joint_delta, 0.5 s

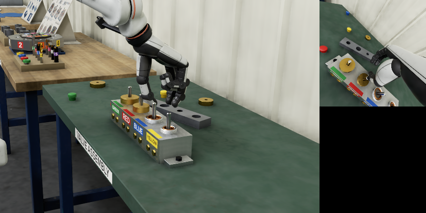R joints 62 13 97 21 60 -88, 438 -461 932, -1 0 -100, 99 -16 -1, 42, tips 23 53 171, 34 116 178, 9 117 178, -14 57 94, -30 56 85. Torso joints 378. Base. Camera -373 -1202 1275, 71 64 -31, 68 -73 3

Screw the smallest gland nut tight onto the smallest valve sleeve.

R518469546512516444545t495458506i500500500m500501501r500500500l501500499 B499500499
